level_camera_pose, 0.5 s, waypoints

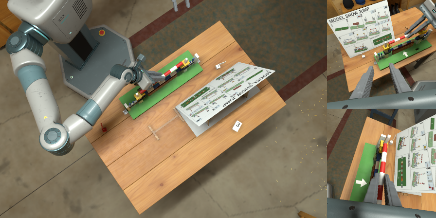R -7 1281 336, 59 79 17, 57 -25 -78, 15. L 84 1141 612, 20 77 -61, -95 0 -31, 44. Base. Camera 2292, 0 99 14, 100 -1 0
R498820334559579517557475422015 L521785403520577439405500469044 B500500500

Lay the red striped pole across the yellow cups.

R499822334559579516556474422000
